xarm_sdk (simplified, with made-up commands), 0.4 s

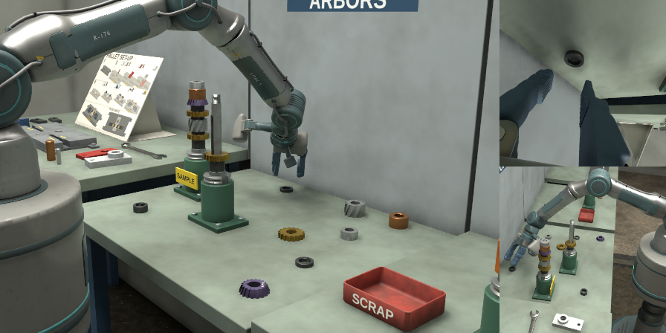R 759 291 61, 25 60 -76, -86 49 10, 49. Base. Camera -21 -1020 473, 45 85 -26, 88 -47 0
arm.set_servo_cartesian([758.9, 291.4, 60.7, 172.5, 39.7, -124.4])
arm.set_gripper_position(463)
base.move(0.0, 0.0, 0.0)

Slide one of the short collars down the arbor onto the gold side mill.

arm.set_servo_cartesian([763.3, 292.6, 37.2, 173.0, 39.2, -124.2])
base.move(0.1, -0.1, 0.0)
